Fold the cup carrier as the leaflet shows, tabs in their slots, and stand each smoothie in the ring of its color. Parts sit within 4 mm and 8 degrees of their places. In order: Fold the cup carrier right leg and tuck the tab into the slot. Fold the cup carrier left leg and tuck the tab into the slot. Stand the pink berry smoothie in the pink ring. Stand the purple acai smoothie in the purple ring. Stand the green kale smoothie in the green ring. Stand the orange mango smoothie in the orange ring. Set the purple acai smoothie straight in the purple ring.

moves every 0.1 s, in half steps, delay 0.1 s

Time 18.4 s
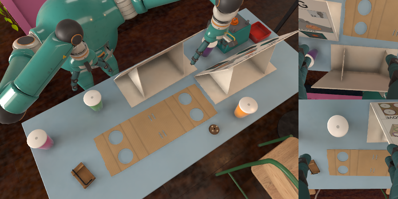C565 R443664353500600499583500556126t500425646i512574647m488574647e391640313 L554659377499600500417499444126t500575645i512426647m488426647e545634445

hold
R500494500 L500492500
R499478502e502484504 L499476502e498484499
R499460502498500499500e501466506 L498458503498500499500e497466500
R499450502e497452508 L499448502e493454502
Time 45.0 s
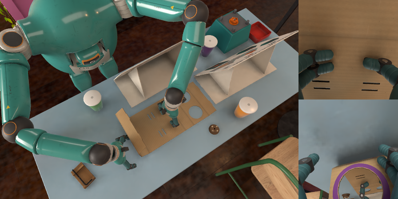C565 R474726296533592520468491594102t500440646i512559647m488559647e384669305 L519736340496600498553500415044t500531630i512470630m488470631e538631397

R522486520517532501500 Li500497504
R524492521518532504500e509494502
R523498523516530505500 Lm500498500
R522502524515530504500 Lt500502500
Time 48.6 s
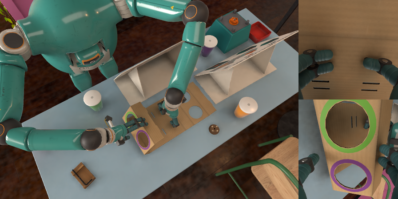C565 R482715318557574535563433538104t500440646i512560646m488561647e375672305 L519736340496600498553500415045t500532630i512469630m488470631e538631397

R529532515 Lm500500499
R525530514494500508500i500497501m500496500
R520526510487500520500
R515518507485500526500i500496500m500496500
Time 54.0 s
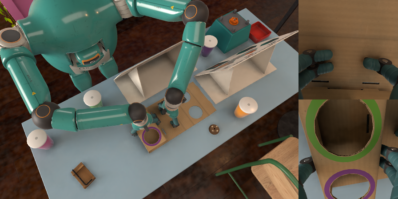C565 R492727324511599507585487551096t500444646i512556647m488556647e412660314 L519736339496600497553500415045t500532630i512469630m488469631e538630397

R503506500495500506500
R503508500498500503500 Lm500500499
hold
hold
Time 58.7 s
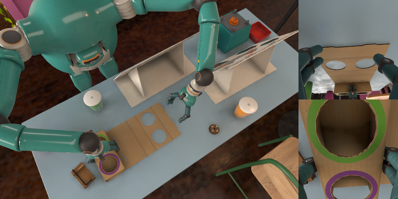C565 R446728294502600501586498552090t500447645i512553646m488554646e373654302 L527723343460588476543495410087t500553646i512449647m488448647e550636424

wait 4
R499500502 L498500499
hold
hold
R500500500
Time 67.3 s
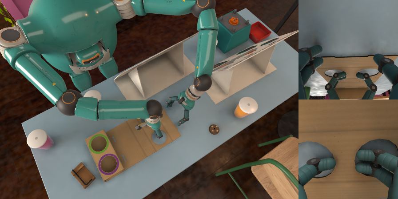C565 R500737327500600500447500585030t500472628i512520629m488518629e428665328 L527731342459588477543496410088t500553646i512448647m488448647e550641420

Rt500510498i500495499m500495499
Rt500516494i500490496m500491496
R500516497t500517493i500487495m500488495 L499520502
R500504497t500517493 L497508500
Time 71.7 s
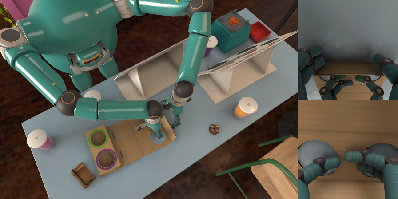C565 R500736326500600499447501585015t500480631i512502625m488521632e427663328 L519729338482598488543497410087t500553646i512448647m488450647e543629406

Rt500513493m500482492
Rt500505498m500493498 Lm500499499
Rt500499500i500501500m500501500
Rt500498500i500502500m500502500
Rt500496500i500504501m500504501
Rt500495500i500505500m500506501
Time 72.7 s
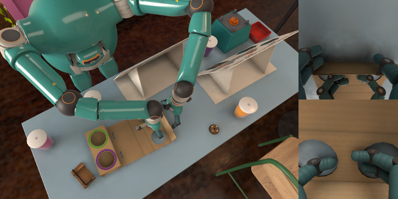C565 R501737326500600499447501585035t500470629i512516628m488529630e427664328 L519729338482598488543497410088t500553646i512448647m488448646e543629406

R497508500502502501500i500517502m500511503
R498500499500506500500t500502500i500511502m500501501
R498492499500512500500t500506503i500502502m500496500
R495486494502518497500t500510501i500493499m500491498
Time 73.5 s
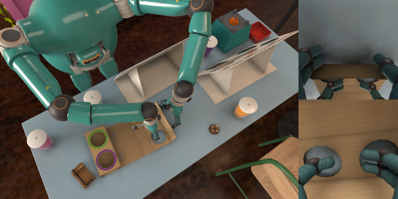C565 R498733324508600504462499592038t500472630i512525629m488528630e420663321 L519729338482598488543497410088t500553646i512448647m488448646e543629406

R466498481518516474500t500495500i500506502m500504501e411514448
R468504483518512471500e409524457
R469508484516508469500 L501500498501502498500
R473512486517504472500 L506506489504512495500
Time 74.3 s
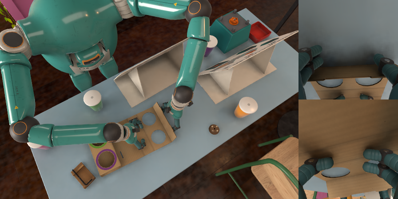C565 R487735319545587521473491596045t500469629i512530630m488530630e388673307 L521730335487599493533498406088t500553646i512448647m488448646e540631401

L480504490
L475504486501500498500
Rt500499501i500500502 L479500488
L485486491t500500499
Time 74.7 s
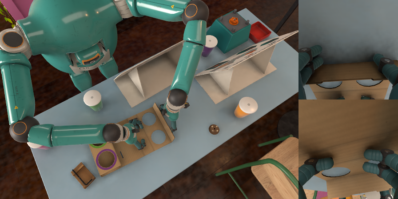C565 R487735319546586521473491596045t500469628i512531629m488530630e387673307 L517731334490599495533498406088t500553646i512448647m488448646e538630396

Rt500499502 L489472494500500503500
L488462493498502506500
L483458489498502506500
Ri500499503 L474454485497502508500
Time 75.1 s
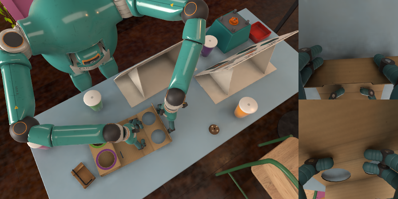C565 R487735319546586521473491596045t500469629i512531629m488530630e387673307 L515726333489599494534498406088t500553645i512448647m488448646e537628397

L466452481495502509500
Rt500498502 L462456480495504509500e491480498
L456464478495502509500t500499501
L448470475494502511500m500500501
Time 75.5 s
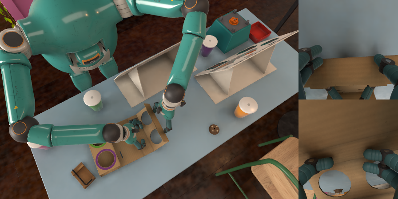C565 R487735319546586521473491596045t500469629i512531630m488530630e387673307 L509716330484598492534498406088t500554645i512448647m488448646e537624398

Rt500499502i500500503 L447478474493502512500
L444486471495500514500
L447494471495500514500m500500501
L466500481
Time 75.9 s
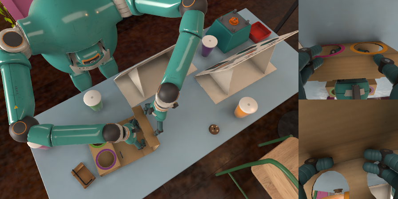C565 R487735319546586521473491596045t500469630i512530630m488530630e387673307 L496710324474596488533497406087t500553646i512448647m488448647e534623395

Rm500501501 L488504493t500501500
Rt500498501
hold
Rm500502502 L504508501t500505500i500496500m500496501
L532514515498498499500t500509499i500493500m500492500
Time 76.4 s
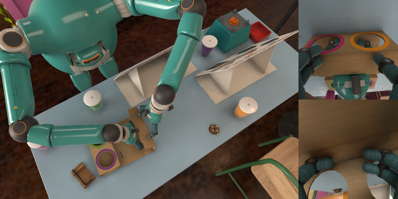C565 R487735319546586522472491596044t500469630i512530631m488529630e387673307 L493709322472595487533497406088t500553646i512448647m488448647e534623395

Ri500501502 L561522530500498497500m500491500
R502512501499500502500 L576536539t500504500m500491500
R502504501m500500499 L573542539499500502500m500491500
R500494500500500503500t500498500 L556536529496500505500
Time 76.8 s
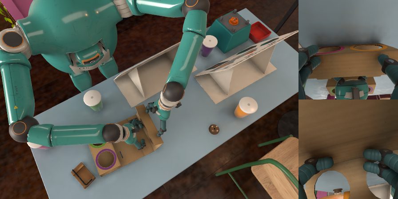C565 R487735319545586521472491596045t500468630i512530631m488531631e387673307 L506713328473595487533497406103t500562645i512441647m488440647e541627403

R497482498498500506500t500498500i500501501m500501500 L541524519495500506500t500498501m500501500
R481466485495500509500t500501499i500500499m500499500 L536520513497498508500t500499500m500504500e516518525
R462456470492500514500 L537522508497498508500e511516516
R445450457490500520500m500499500 L533528493498496509500e507524501
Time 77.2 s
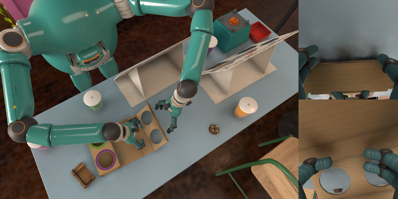C565 R485731317542589520473491596047t500467630i512531632m488531631e387669306 L514718332468594484534496406103t500560646i512441647m488439647e544631408

R437448448489500524500 L527528475499492507500
R429456442488500526500 L521528466501490506500
R421470439486498527500e473452492 L520528462502490507500
R417484440486490525500e469462494 L518526464501492506500
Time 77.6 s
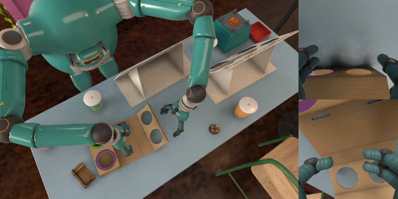C565 R469720305524596511474496597045t500468630i512530631m488530631e380656303 L521725326464591482539498408102t500560646i512441647m488440647e544639403

R416494445488482521500e461476495 L513524467502494504500
R418506452489478517500e460486496 L501518476500496503500
R428516459490478513500e461494498 L491514485
R449520471493484509500 L487506487498498499500
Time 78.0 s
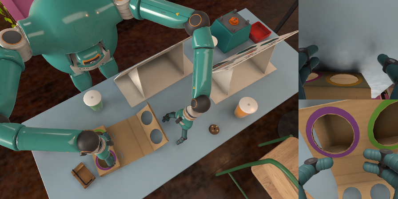C565 R450719294509599504462500593045t500468630i512530631m488530631e371652302 L522729320461590482543500410102t500560646i512441647m488441647e542643398

R469528484497492508500 L488508493
R486528492 L492504497
R495526496499500502500
R500520500
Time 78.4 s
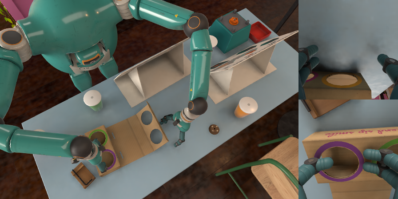C565 R444723290505600502457500590045t500468630i512530630m488530631e369654302 L520730319462591481544499410102t500560646i512441647m488441647e541643397

hold
R500516497
Ri500501503m500501501
hold
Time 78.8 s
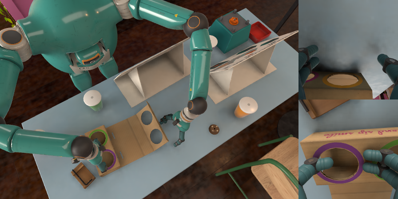C565 R444724291504600503457500590045t500468630i512530628m488530630e370654302 L520730319462591481543499410102t500560646i512441647m488441647e541644397

Ri500501504m500501502
hold
Ri500502505 L502500497
hold
Rm500501502
Ri500502505
hold
Ri500502505 L483502489
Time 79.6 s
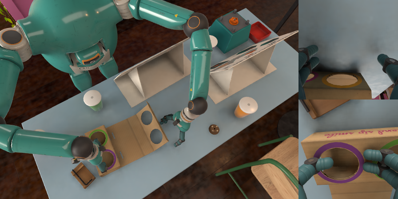C565 R444724290504600503457499590045t500468630i512530629m488530630e370654302 L520730319462591481543499410102t500560646i512441647m488441647e541644397

Ri500502505 L454502474
L436504465501500498500
L439504465505500494500
L449504471506500489500
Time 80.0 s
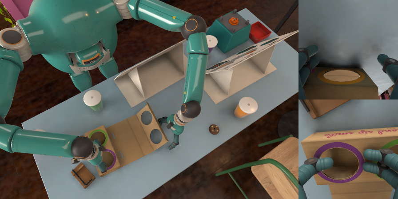C565 R444724290504600503457499590045t500468630i512530630m488530631e370654302 L512731315462591481543499410102t500560646i512441647m488441647e538643392

Ri500503505 L463502479505500486500
L477494487506492492500m500501499
Ri500503506 L491480495508478503500
L494472501509470512500
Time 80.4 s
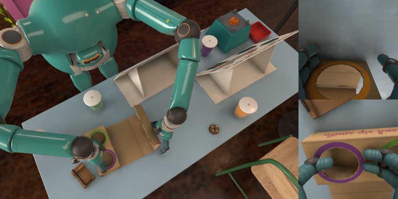C565 R444724290504600503457499590045t500468630i512530630m488530631e370654302 L503730311470594485545500411102t500560646i512441647m488441647e532640385

L490470500507468513500m500501500
L481472495508466516500
Rm500502500 L475478493508466516500
Ri500504505 L472484491509466515500
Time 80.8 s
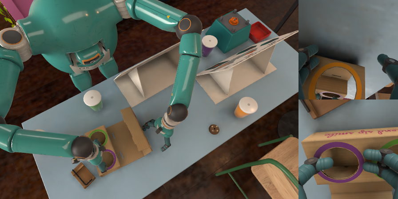C565 R444724290504600503457499590045t500468630i512530630m488530631e370654302 L502725311465592483563510423102t500560646i512441647m488441646e533637387

L467490490510466513500m500501501
Rm500501500 L465496490511468511500e486484489
L466502491513468513500e484486488
L486506502513468513500e497492500
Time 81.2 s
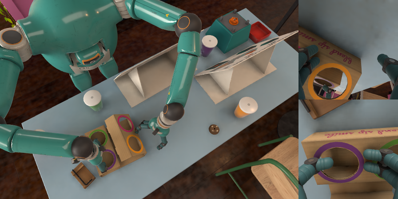C565 R444724290504600503457499590046t500468630i512530630m488532631e370654302 L495722310461590481578522442101t500560646i512441647m488442646e531634386

Ri500505505m500499500 L516506518511468511500e515494519
L543504533511468511500
L558496540512470514500
L558488543512470517500
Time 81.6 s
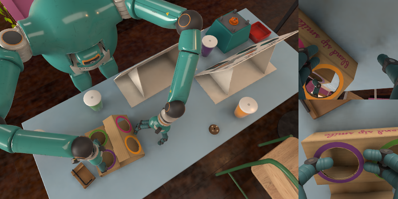C565 R444724290504600503457499590046t500468630i512530630m488531631e370654302 L497722314458588479587533464101t500560646i512441647m488441647e533633389

Ri500505506 L552474541511470516500m500499500
L539462535512472517500
L525450527512472520500
L508448519512472520500
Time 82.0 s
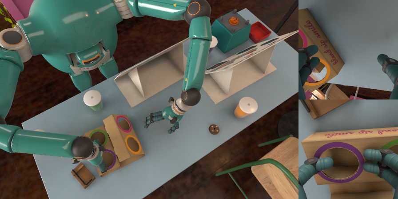C565 R444724290504600503457499590045t500468630i512530630m488531631e370654302 L508717322452584476588547488102t500560646i512441647m488441647e541631401

Ri500506506 L491448511512474520500
L486460505509480517500
L493480499
hold
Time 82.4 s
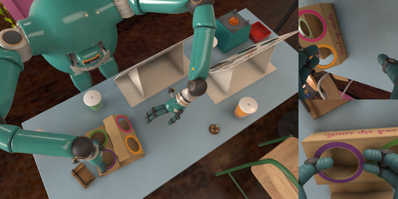C565 R444724290504600503457499590045t500468630i512530630m488531631e370654302 L507706326445579473580559509102t500560646i512441647m488441647e543626409

hold
hold
hold
Ri500507506 L468506485505494504500
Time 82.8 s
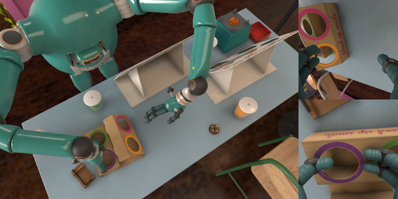C565 R444724290504600503457499590045t500468630i512530630m488531631e370654302 L507705325445579473580560509102t500560646i512441647m488441647e543626409

L437510471507488508500
L423512465508488509500
L425512467508488509500
L422512467508486509500
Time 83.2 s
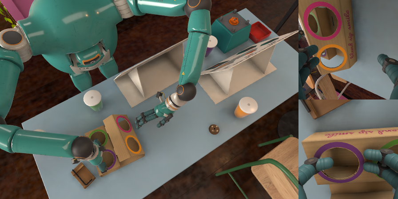C565 R444724290504600502457499590046t500468630i512531630m488531631e370654302 L494707320443577472576563518102t500560646i512441647m488441647e540626403

L423510465507486511500
L425510467507488511500
L432514470507488508500
L453518479504492505500
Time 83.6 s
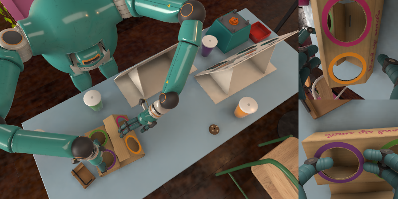C565 R444724290504600502457499590046t500468630i512531630m488531631e370654302 L477709314440575471569567529102t500560646i512441647m488441647e534627393

Ri500507506 L482524491
L498524496
L500524497
L500522497501500498500
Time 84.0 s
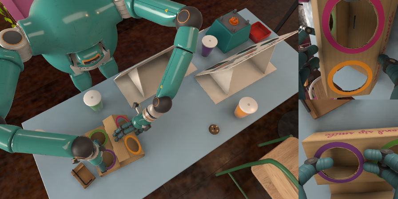C565 R445724290504600502457499590046t500468630i512531630m488531631e370654302 L473714312440574470567567532103t500561645i512441647m488441647e531629388

L501522498504500495500
L501522498507500488500t500498500
L501520498509500482500m500503500
L498516499510500480500i500503500
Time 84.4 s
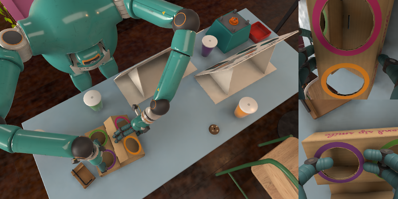C565 R444724290504600502457499590046t500468630i512531630m488531631e370654302 L473718312445579473571561534105t500561645i512439646m488439646e529629385

L498516499512500479500t500499501i500504501m500504500
L500514497512500479500t500498501m500503501
Ri500508506 L498512496510500480500t500501500i500502500
L498508499t500501500i500503501
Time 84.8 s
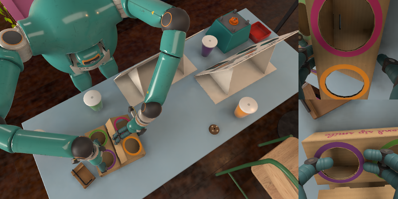C565 R444724290504600502457499590046t500468630i512531630m488531631e370654302 L473721312458588479580547538102t500559646i512439646m488439646e519623379

hold
L503504500501500498500i500503501m500503500
Li500504501
Lm500504500
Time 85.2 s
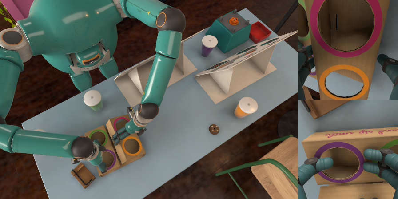C565 R445724290504600502457499590046t500468630i512531630m488531631e370654302 L473722312461590481581544539104t500560646i512439646m488439646e515621377

L500500497t500497500i500502501m500502501
L494500495503500492500t500496500i500501500m500501500
L488500493507500485500i500501500
L485504493512500479500i500499500m500501500
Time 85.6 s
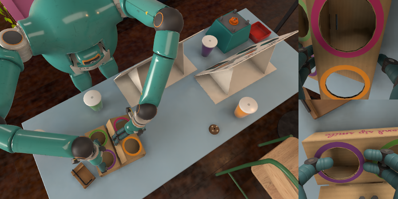C565 R445724290504600502457499590046t500468630i512531630m488531631e370654302 L472721312464592482583540539101t500558646i512439647m488440646e513620376

L489510494512500474500t500500501i500501500m500502500
L492510494510500477500t500495501i500504501m500505501e447494477
L495508496507500485500t500494501i500506501e471502485
L498506496503500492500m500505501
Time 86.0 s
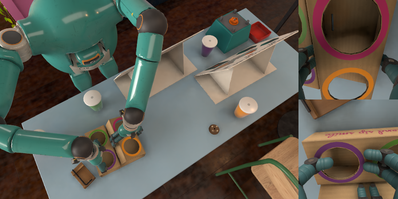C565 R445724290504600502457500590046t500468630i512531630m488531631e370654302 L471723311479597489588523542101t500559646i512440647m488441646e500617371

Lt500493501
hold
Lt500494500
hold
